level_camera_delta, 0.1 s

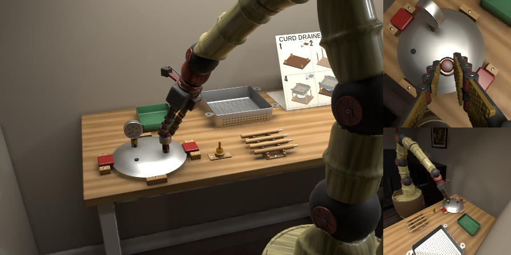R -87 543 999, -39 88 27, 57 1 82, 22. Base. Camera 664, -1 48 88, 100 2 0

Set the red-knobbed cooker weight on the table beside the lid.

R511474518500504500494 B500500500
